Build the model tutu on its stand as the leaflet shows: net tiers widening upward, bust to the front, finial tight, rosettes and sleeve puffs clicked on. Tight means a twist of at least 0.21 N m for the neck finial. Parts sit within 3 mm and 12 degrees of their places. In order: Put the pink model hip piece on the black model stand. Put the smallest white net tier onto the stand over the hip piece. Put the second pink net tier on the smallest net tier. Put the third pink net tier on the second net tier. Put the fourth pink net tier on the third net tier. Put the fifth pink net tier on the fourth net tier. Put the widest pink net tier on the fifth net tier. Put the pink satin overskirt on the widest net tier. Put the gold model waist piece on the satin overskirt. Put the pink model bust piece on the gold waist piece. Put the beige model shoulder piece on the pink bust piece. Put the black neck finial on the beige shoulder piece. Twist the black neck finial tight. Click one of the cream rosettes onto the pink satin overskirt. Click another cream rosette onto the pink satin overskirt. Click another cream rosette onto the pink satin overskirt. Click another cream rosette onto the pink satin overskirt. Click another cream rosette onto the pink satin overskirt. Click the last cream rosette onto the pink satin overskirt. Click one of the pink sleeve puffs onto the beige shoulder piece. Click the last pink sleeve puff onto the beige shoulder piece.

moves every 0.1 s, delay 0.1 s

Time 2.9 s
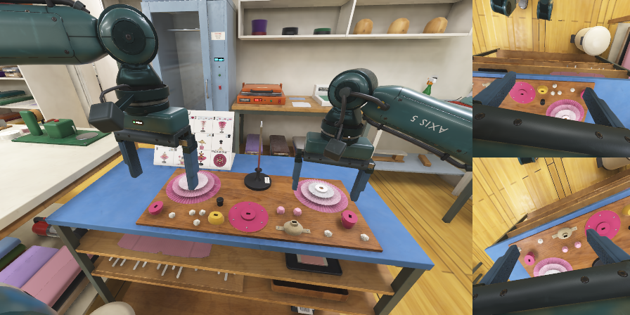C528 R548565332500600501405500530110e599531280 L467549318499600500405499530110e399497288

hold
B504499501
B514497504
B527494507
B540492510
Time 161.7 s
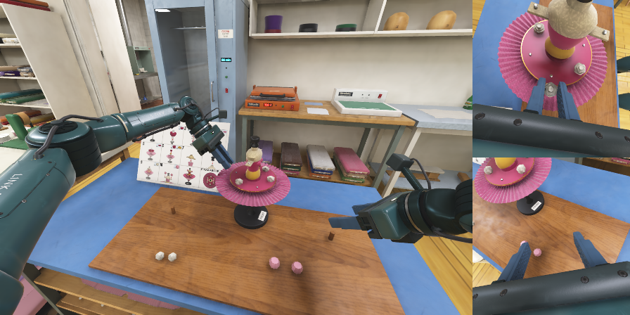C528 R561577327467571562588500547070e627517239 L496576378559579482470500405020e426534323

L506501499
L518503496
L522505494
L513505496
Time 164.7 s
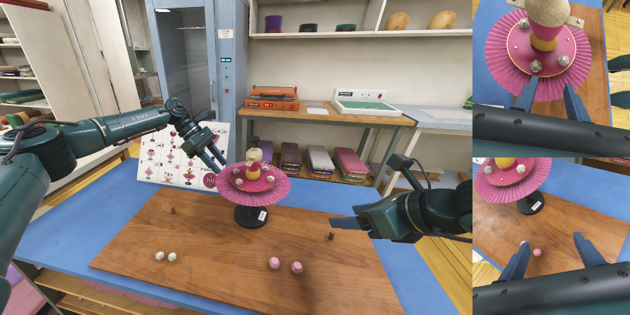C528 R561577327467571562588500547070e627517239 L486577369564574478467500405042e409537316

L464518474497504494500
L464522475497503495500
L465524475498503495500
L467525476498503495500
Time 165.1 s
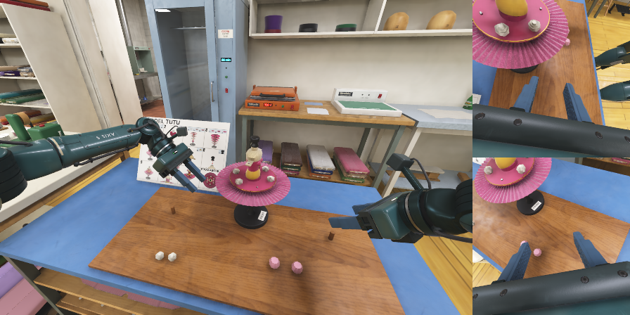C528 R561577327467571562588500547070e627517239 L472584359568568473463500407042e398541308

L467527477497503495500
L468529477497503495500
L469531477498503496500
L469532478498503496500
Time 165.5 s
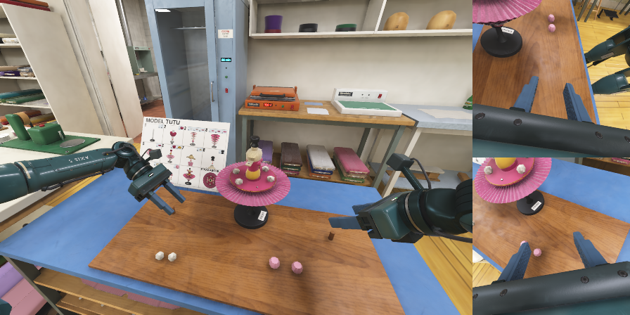C528 R561577327467571562588500547070e627517239 L456598347573560467459500409042e387547297

L469532478498503496500
L470531478498503496500
L472529480497503496500
L482518488
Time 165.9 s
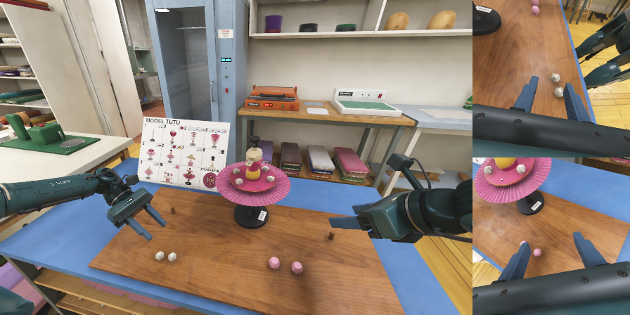C528 R561577327467571562588500547070e627517239 L443612337575554462455500411042e384550292

L495505496
hold
hold
L509506497e502498503
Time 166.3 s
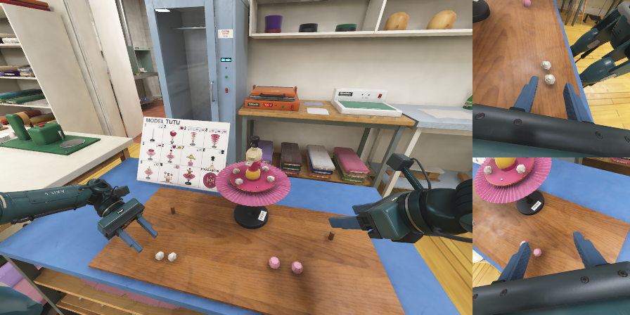C528 R561577327467571562588500547070e627517239 L440615335575553461454500411042e384551292

L517513492
L520515490
L518515490
L512512494
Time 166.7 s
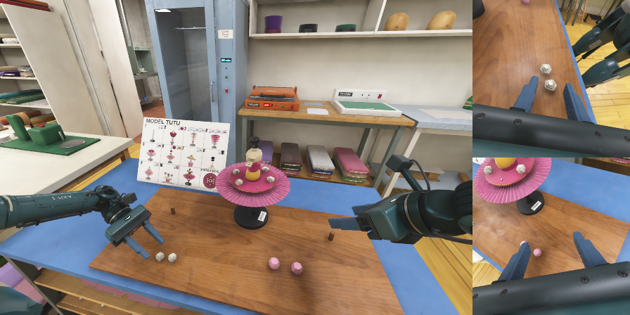C528 R561578327467571562588500547070e627517239 L447620332575553461454500411042e385552293

L505510497
L501506500
hold
hold
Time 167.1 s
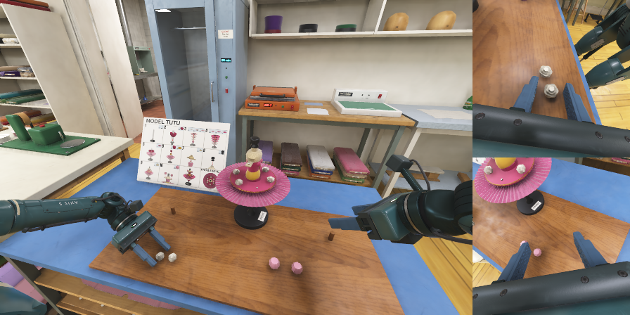C528 R561578327467571562588500547070e627517239 L449623331576552461454500411042e386553294

L499502499500500500460
L499502499500500501460
L499502500500500501462
hold
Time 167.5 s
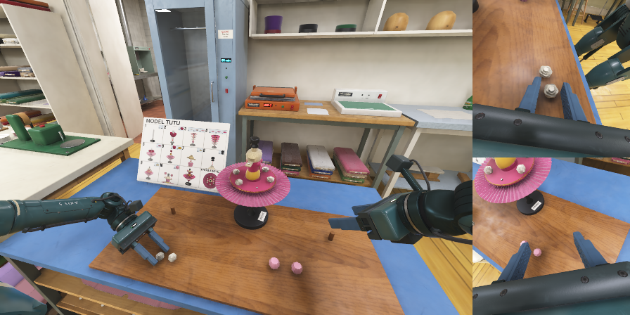C528 R561578327467571562588500547070e627517239 L449623331576553461454500411025e386553294

hold
hold
L500500500
L500485501
L501468505
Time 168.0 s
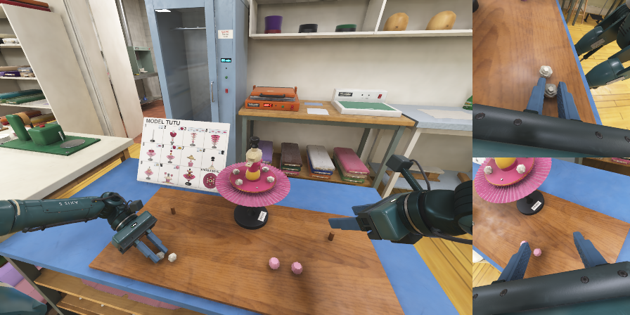C528 R561578327467571562588500547070e627517239 L449623331575553461454500411020e385552293

L506466520
L512472536
L516474541499497499500
L518471540500492499500e514494517
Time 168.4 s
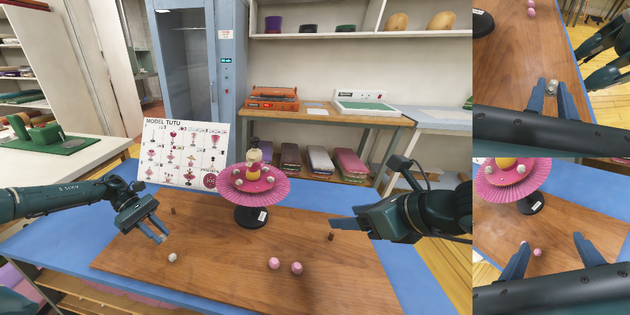C528 R561578327467571562588500547070e627517239 L453609342575553461454500411020e389551299

L518468538501489500500
L519467537500489500500
L520468536500489500500
L523468536500489500500
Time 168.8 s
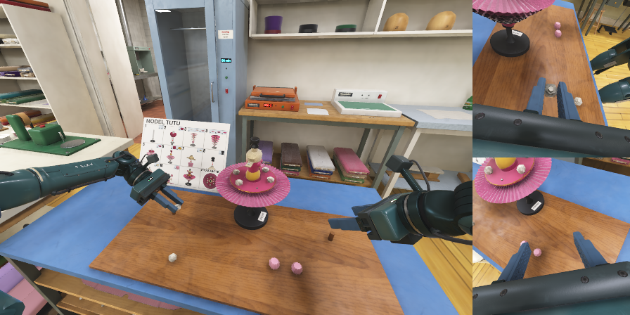C528 R561578327467571562588500547070e627517239 L461595359581553473468500405020e394548305

L528471533500490499500
L533475532500492499500
L538479529500494500500e527491521
L542483527501494500500
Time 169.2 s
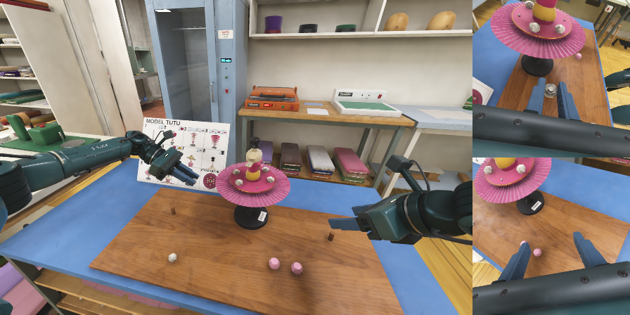C528 R561578327467571562588500547070e627517239 L472584372583552483480500402020e401546311

L545487523501496500500
L548491520500498500500
L550493519500498500500
L546495517
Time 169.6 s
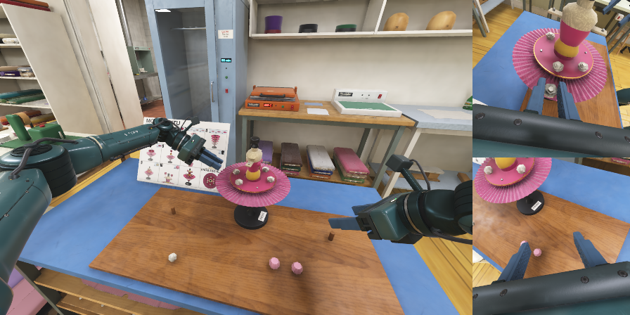C528 R561578327467571562588500547070e627517239 L494577383584553488486500401020e421543322

L528497510
L509499503
hold
hold
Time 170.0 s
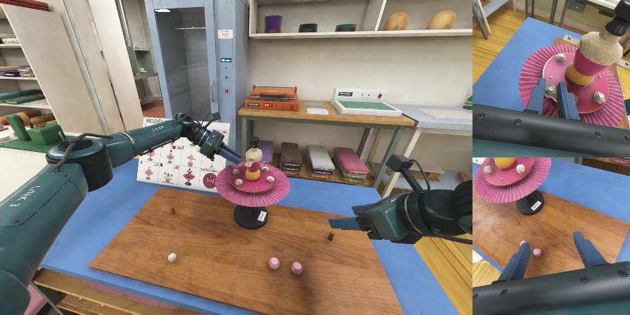C528 R561578327467571562588500547070e627517239 L504576387584553489487500401020e429543324

hold
hold
R484517499498499499478e498511516 L517503498
R468535498496498497500e493518534 L532506496
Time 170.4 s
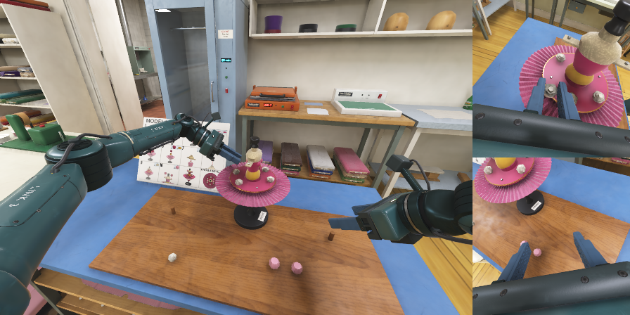C528 R558581327467572561588500547067e627519242 L507576387584553489487500401020e430543325

R464541498495497497500e486516541 L525507498
R463540497495497497500e482515541 L509505499
R462539496495497497500e479518541 L502505499
R464539497495498498500e476521539 L501506499
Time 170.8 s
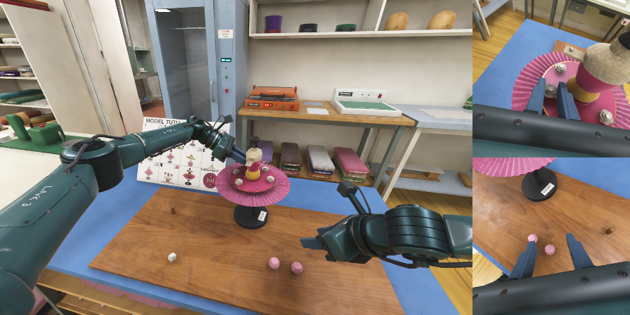C528 R544596325468577555586500551048e621524256 L514578386584553489487500401020e433544325

R464540497495497498500e474522537 L502507499
R466537497496497497500e474524532 L502507499
R480522498e484515518 L501505499
R493507499
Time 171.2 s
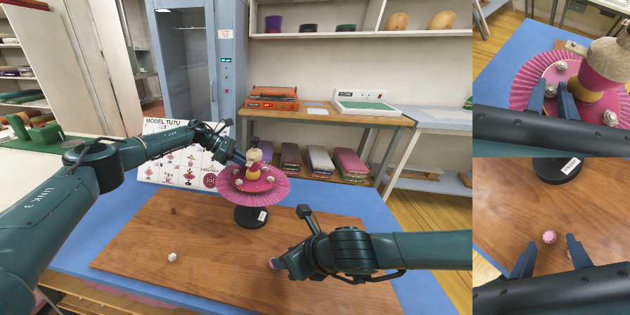C528 R528613324469582548584500554048e608535273 L515580386584552489487500401020e434545325

hold
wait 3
R501500501
hold
hold
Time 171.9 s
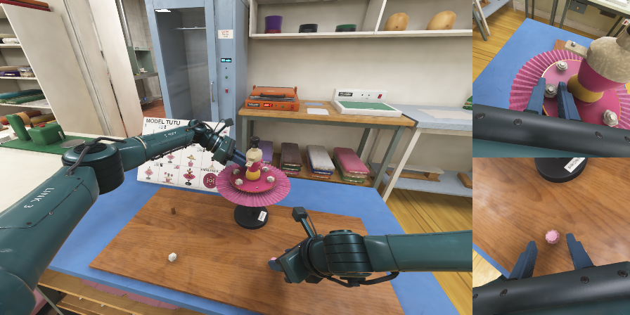C528 R528613324469582549584500554048e608535273 L515580386584552489487500401020e434545325

R501500500
hold
hold
L500502499
L500500499
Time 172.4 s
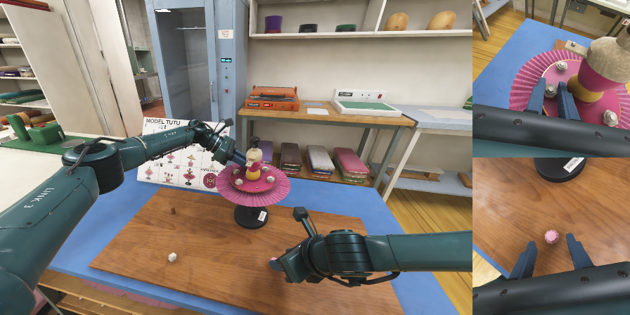C528 R529613324469582548584500554048e608535273 L515580386584553489487500401020e433545325

L500499499
hold
hold
L500500500
L499501500499500500515
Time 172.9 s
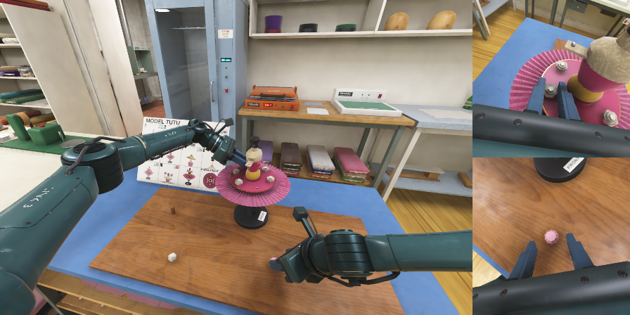C528 R529613324469582548584500554048e608535273 L515580386584553489487500401020e433545325

L499502500499500500512
hold
L500502500500500500500
L498499500
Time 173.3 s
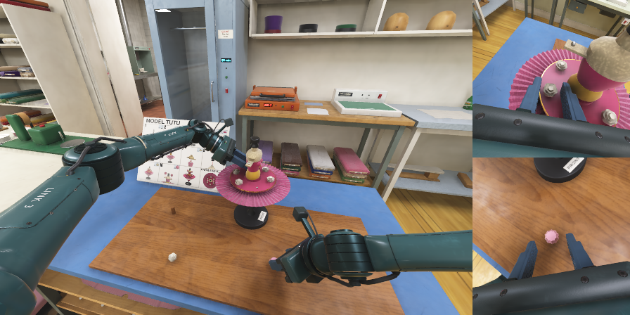C528 R529613324469582549584500554048e608535273 L515580386584553489487500401032e433545325

L488488500
L476477499500500500510
Re499500500 L466484489500500501500e463485490
L460498477500500503500
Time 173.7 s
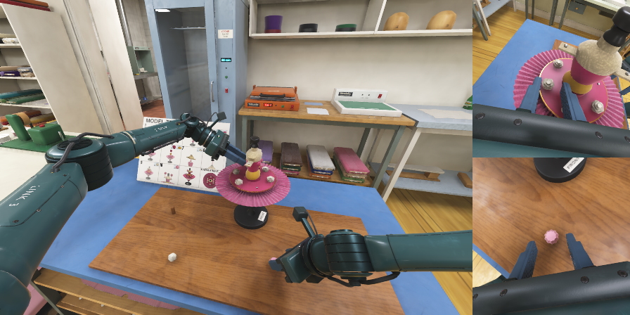C528 R529613324469582548584500554048e608535273 L505574383584553489487500401032e424541323

L456506470500500503500
L457508469501500503500
L457510469501500504500
L456510468500501504500
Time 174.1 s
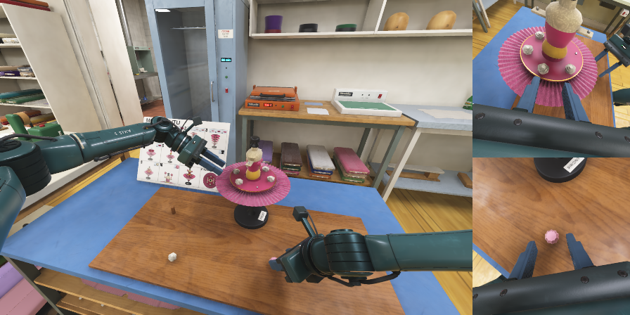C528 R529613324469582548584500554048e608535273 L486578370581558491488501401042e402540311

L457511468500501504500
L458513468500500504500
L460517468500500503500
L462522469500501503500
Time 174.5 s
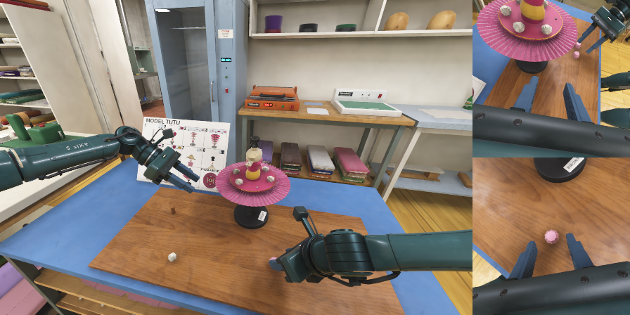C528 R529613324469582548584500554048e608535273 L467584355578562491489500401042e386541296

L466528470500501503500
L470534470500501503500
L475539471500501503500
L480542474500500503500
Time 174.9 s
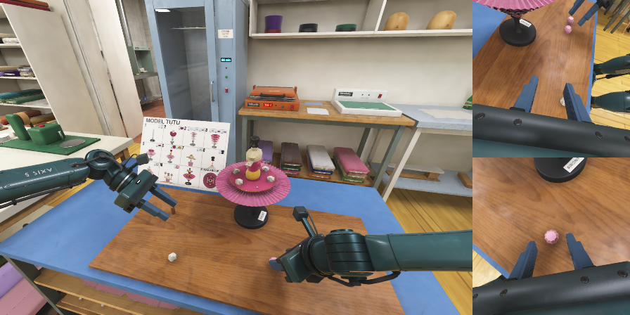C528 R529613324469582548584500554048e609535273 L454598342575565491488500401042e378544283

L484545476500500502500
L488544478
L493527487500500501500
L498509496
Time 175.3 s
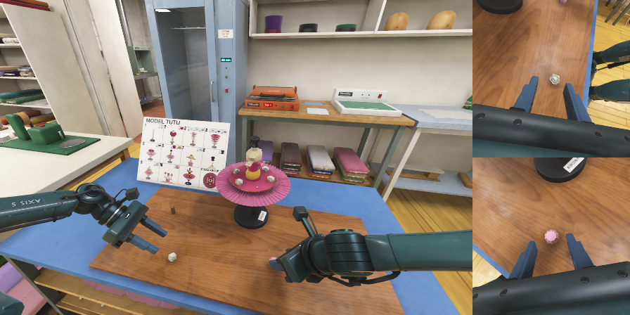C528 R529613324469582548584500554048e609535273 L449615333574566491488500401042e377545278

hold
L500500500
L501501500
L509506498
L518512495
